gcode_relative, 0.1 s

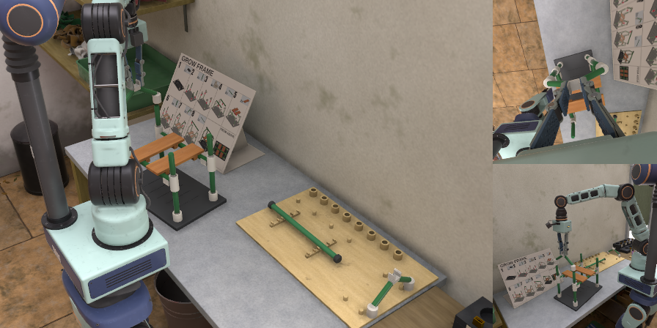R 298 434 1212, 1 0 -100, 99 16 1, 24. Base. Camera -367 -1116 2012, 47 68 -56, 82 -57 -1

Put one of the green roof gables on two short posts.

G91 G1 X-1.4 Y0.1 Z-3.2 A0.0 B0.0 C0.0 S0.0
